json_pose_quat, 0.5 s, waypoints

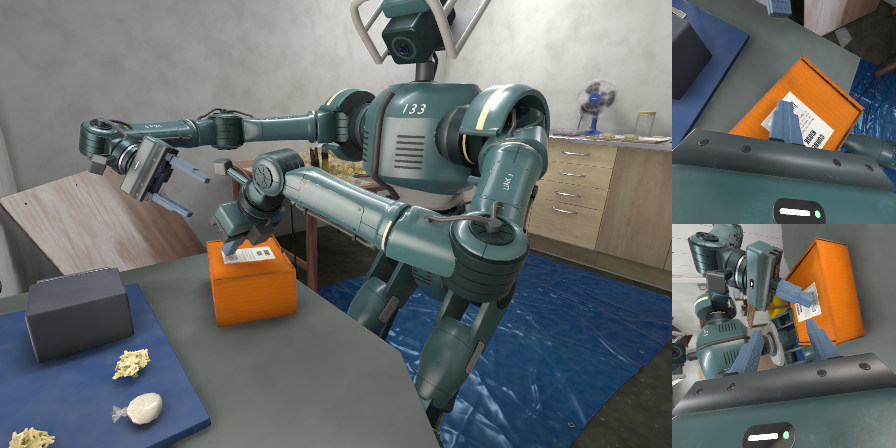R 494 -125 189, -57 69 -45, 49 -15 -86, 60. L 461 -52 101, 16 -65 -74, -97 -24 0, 0. Base. Camera 698 581 358, -57 -76 -31, -80 60 1
{"right": {"position": [0.494, -0.125, 0.189], "rotation": [0.515, -0.751, -0.399, 0.105], "gripper": 0.060}, "left": {"position": [0.461, -0.052, 0.101], "rotation": [0.222, 0.736, -0.574, 0.282], "gripper": 0.000}, "base": [0.000, 0.000, 0.000]}

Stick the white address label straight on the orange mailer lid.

{"right": {"rotation": [0.516, -0.751, -0.399, 0.106]}, "left": {"position": [0.461, -0.053, 0.097], "rotation": [0.222, 0.736, -0.574, 0.283]}}
